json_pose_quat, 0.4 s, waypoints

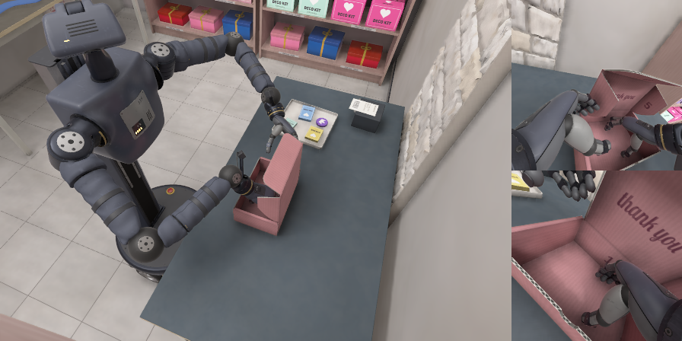R 559 2 18, 0 10 -99, 97 25 2, 75, tips 15 4 125, 21 95 125, 4 92 125, -13 94 122, -28 95 107. L 563 136 149, -2 -86 -50, -100 2 0, 63, tips 15 -7 125, 21 -84 126, 4 -86 125, -12 -87 121, -28 -89 109. Base. Camera 733 -561 987, -21 57 -80, 93 36 1
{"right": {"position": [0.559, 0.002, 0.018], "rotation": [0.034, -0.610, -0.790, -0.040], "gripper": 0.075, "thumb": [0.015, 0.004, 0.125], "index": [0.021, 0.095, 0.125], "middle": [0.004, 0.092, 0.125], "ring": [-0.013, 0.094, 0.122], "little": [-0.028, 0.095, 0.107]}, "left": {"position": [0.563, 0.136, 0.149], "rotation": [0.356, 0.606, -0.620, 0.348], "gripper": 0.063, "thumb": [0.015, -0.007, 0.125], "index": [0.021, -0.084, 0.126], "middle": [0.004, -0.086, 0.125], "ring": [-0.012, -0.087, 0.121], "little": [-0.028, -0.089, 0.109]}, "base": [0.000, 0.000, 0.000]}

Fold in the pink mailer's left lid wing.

{"right": {"position": [0.558, 0.002, 0.004], "rotation": [0.035, -0.611, -0.790, -0.042], "gripper": 0.071, "thumb": [0.016, 0.006, 0.126], "index": [0.021, 0.094, 0.125], "middle": [0.004, 0.090, 0.126], "ring": [-0.014, 0.093, 0.122]}, "left": {"position": [0.574, 0.110, 0.148], "rotation": [0.334, 0.646, -0.578, 0.370], "gripper": 0.064, "thumb": [0.014, -0.007, 0.125], "index": [0.022, -0.085, 0.125], "middle": [0.004, -0.087, 0.125]}, "base": [0.000, 0.000, 0.001]}
